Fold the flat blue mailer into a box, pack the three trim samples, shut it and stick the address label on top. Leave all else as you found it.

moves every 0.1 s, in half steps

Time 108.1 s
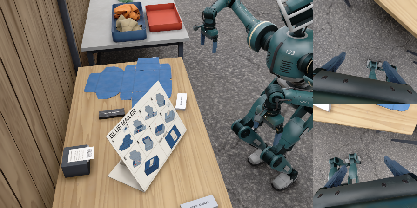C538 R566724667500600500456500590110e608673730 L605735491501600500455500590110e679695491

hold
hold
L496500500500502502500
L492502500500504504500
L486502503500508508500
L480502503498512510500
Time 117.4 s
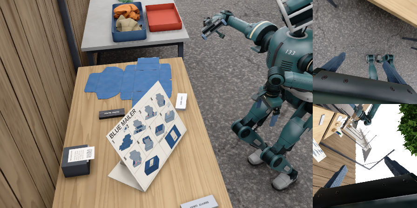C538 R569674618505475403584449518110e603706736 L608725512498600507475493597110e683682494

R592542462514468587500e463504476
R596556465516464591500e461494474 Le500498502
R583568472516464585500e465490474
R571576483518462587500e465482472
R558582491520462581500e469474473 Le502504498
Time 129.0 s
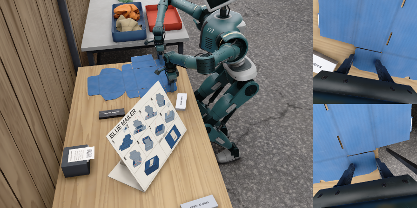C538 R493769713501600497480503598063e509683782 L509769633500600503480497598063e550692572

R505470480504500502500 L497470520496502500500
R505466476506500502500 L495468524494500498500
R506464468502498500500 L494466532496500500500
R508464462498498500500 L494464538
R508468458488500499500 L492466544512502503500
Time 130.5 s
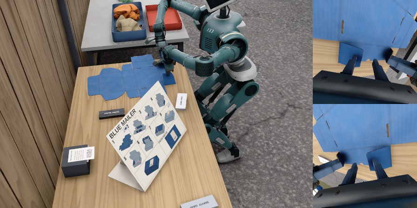C538 R498758686510588453483548586041e508689784 L504757660491588547482452586042e549697572

R502546492502500502500 L498546508498500502500
R500542494506500502500 L498542506494500500500
R500532496504500502500 L498532504494500498500
R500518498 L498520504
R500508496 L498508504
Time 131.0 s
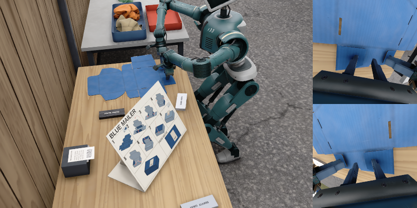C538 R499765685508589455482545587040e506691780 L503765661491589544482455588040e545699574

R502478490502500498500 L498476510500500498500
R503440488504500500500e506462490 L499440512498500498500
R500410508510498502500 L502412492490500498500
R492408532514498503520 L502410466484500499520e518446497
R458438542516500503500 L475438445484500497500e514460499
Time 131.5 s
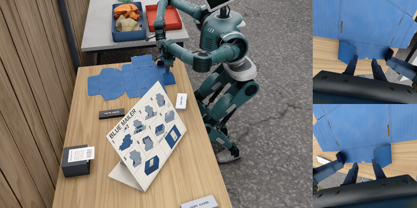C538 R498749687507592462481539590042e509682780 L503749659492592537481462591043e546690575

R426470540518500503500 L445470435484500495500
R408492534518500501500 L429494431482500495500
R405504533516500503500 L427504433482500497500
R407518528514500503500e482506469 L427520439484500499500
R409532524514500503500e480512465 L427534443488500499500
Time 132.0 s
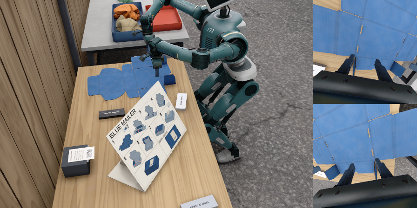C538 R475747696505597477480524595060e506682776 L486747642496597523481477595061e543689578

R411540522512500503500e478518461 L425540446488500499500
R411542522510500504500 L427542447488500499500
R411542522510502504500 L427542447488500499500
R411542520512502503500 L427544445488500499500
R411542520512500505500 L427544447490500498500
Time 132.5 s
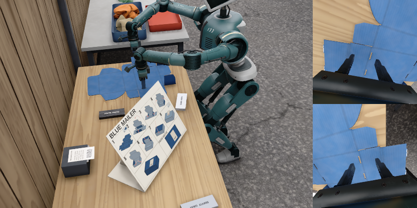C538 R451758702503599487481513597060e500689764 L466758627498599512480487597061e534695587

R417544520510500506500 L432544451490500498500
R441548513508500504500 L452548466492500500500
R468546506 L473548483494500502500
R488532501 L490534494
R496518498 L496516502
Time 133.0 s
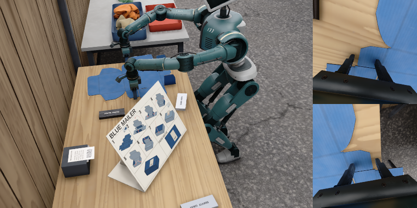C538 R438769705502600493480507598060e496699753 L455769619499600507480493598061e527703595

R502506490 L496506510
R503502482 L495504518
R503502480 L495504524
R503502482 L495504524502500500500
R501500488 L497504518
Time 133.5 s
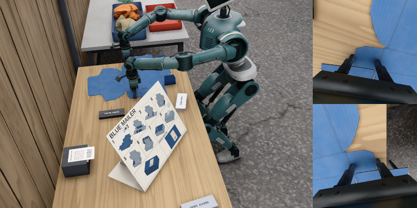C538 R438771701501600494480506598062e496699750 L454770622499600505480495598062e526703598

hold
hold
R504496490 L501500514
R506492490 L501494514
R505484488500498500500 L501486514500500500500e498484506
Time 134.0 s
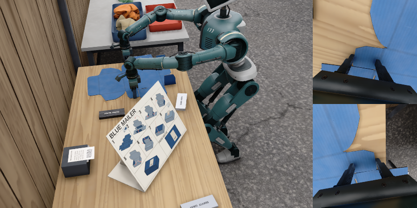C538 R438770702501600495481505598062e496699750 L454769622499600505480495598062e526703598

R505478486504500500500 L499478516496500500500
R502472494510502502500 L498472508492500498500
R502470490512500503500 L498470510490500496500
R503466484510498502500 L497464518492500498500
R505464478 L495464522
